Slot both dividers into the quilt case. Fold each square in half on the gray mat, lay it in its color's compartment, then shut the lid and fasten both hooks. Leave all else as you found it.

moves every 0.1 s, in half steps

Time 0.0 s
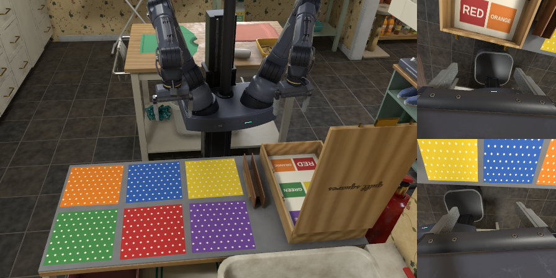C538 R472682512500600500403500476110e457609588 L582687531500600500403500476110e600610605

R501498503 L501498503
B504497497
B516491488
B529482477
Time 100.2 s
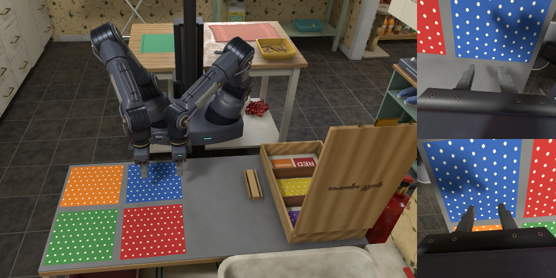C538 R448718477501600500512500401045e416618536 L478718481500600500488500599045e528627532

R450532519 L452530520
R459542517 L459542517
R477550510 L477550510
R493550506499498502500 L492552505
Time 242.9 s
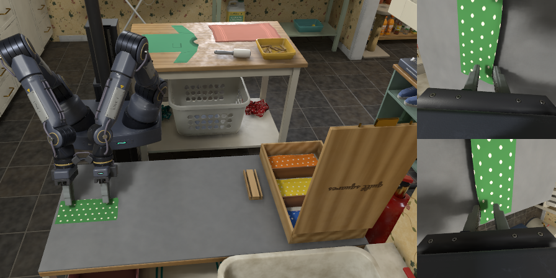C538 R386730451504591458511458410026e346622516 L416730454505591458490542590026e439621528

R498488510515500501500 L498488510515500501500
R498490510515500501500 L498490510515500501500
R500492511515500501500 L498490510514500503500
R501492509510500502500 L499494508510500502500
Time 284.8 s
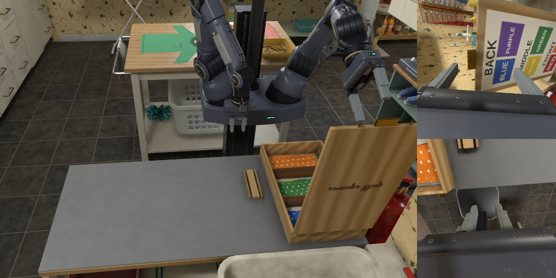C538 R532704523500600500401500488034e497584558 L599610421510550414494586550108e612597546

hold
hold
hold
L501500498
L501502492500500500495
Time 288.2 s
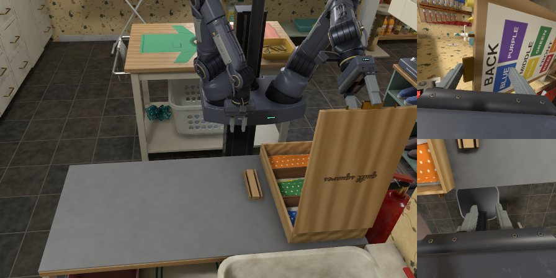C538 R533704523500600500401500488034e497585558 L599616427510550414494587550088e615592553

L496500539
L496500537
L497502535
L496502533
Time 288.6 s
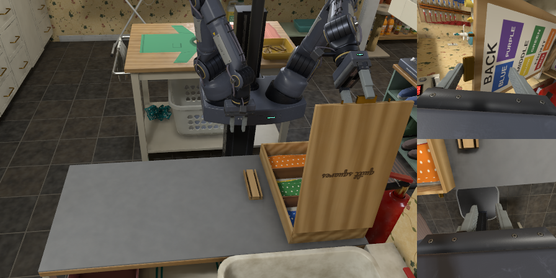C538 R533704523500600500401500488034e497585558 L598617434510550414494587550088e616588560

L496500526
L497500518
hold
hold
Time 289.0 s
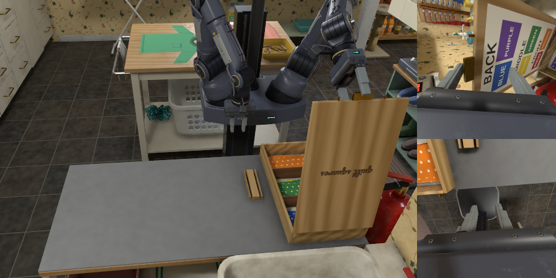C538 R533704523500600500401500488034e497585558 L598617438510550414494586550088e617587563

hold
hold
hold
hold
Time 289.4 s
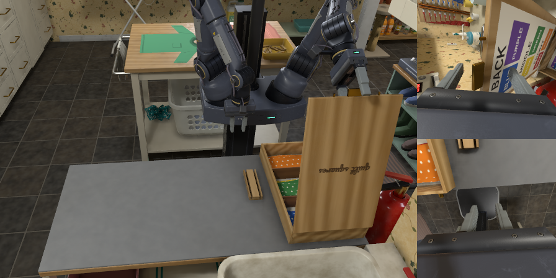C538 R533704523500600500401500488034e497585558 L598617438510550414494586550088e617587563

hold
hold
L500498504
L500498511
L497500518501500498495
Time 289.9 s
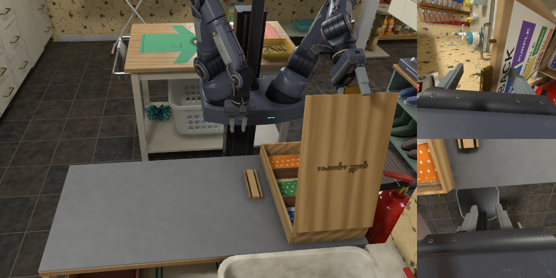C538 R533704523500600500401500488034e497585558 L598617439510551414494586550088e617587563

L497500529503500499500
L496502539504500501489
L495506554506500502500
L493512564506500500482
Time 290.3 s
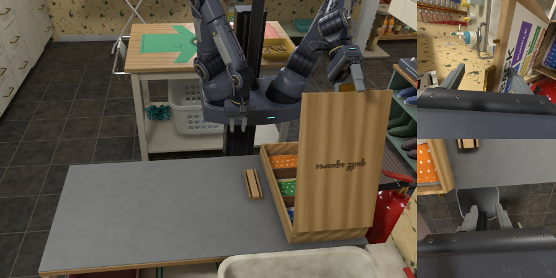C538 R533704523500600500401500488034e497585558 L597618446509553416493585552077e619585569

L493516570508500501500
L493522570508500501494
L493526570508500501500
L493530568509500499494
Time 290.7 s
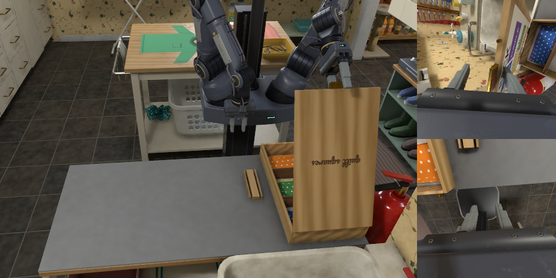C538 R533704523500600500401500488034e497585558 L595623461509557419493582557064e623583579

L491532567508500501500
L491534567508500501494
L492538565508500501500
L493540564508500501500
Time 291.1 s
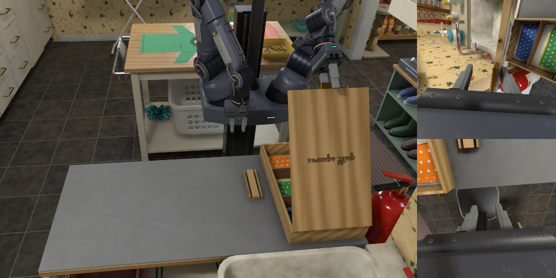C538 R533704523500600500401500488034e497585558 L593631474509562422493579561053e627583587

L494542562508500501500
L494542560508500501500
L493546557508498501500
L493548557508500501500
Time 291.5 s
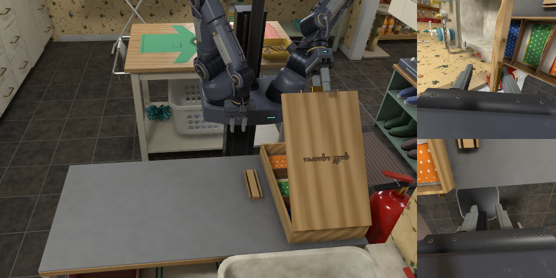C538 R533704523500600500401500488034e497585558 L592640487509566426492575566053e630583593

L492552555508500501500
L493554551508500501500
L494554549508500501500
L495556547508500501500
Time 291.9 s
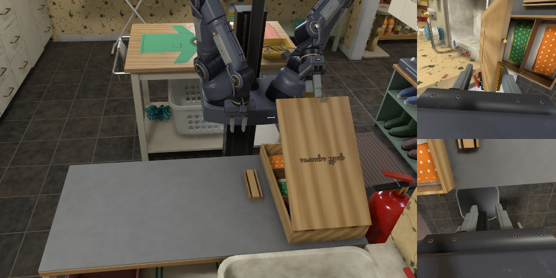C538 R533704523500600500401500488034e497585558 L591652497508570430492571570053e632584596

L496560545508500501500
L494560543508500501500
L494562543508500501500
L496562539508500501500
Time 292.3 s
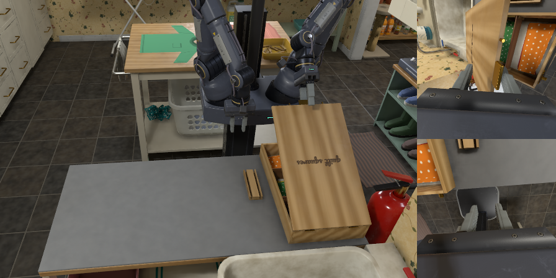C538 R533704523500600500401500488034e497585558 L590665506508574434491567574053e632584596

L495564536508500501500
L495566535508500501500
L496566533508500501500
L497568531508500501500
